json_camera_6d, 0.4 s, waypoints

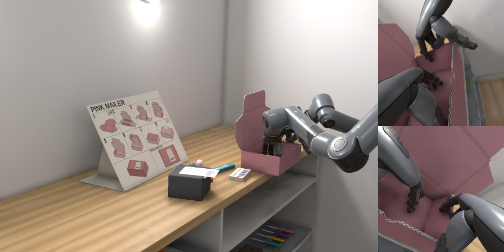R 405 86 1931, -3 95 32, -76 -23 61, 83, tips 19 -31 113, 28 98 124, 6 41 64, -13 49 115. L 329 141 1844, 5 97 22, -5 23 -97, 90, tips 17 6 124, 28 -100 125, 6 -100 125, -17 -100 121. Base. Camera 1406, 2 -98 -22
{"right": {"position": [0.405, 0.086, 1.931], "rotation": [-0.654, 0.221, -0.724, -0.756, -0.230, 0.613], "gripper": 0.083, "thumb": [0.019, -0.031, 0.113], "index": [0.028, 0.098, 0.124], "middle": [0.006, 0.041, 0.064], "ring": [-0.013, 0.049, 0.115]}, "left": {"position": [0.329, 0.141, 1.844], "rotation": [0.998, -0.034, -0.057, -0.048, 0.226, -0.973], "gripper": 0.090, "thumb": [0.017, 0.006, 0.124], "index": [0.028, -0.100, 0.125], "middle": [0.006, -0.100, 0.125], "ring": [-0.017, -0.100, 0.121]}, "base": [0.000, 0.000, 0.000]}

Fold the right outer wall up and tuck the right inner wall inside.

{"right": {"position": [0.401, 0.094, 1.932], "rotation": [-0.739, 0.234, -0.632, -0.673, -0.207, 0.710], "gripper": 0.080, "thumb": [0.019, -0.031, 0.113], "index": [0.027, 0.091, 0.127], "middle": [0.006, 0.040, 0.065], "ring": [-0.013, 0.045, 0.116]}, "left": {"position": [0.330, 0.153, 1.844], "rotation": [0.997, -0.053, -0.063, -0.053, 0.183, -0.982], "gripper": 0.089, "thumb": [0.017, 0.006, 0.124], "index": [0.029, -0.100, 0.125], "middle": [0.006, -0.097, 0.126], "ring": [-0.018, -0.100, 0.121]}, "base": [0.000, 0.000, 0.000]}
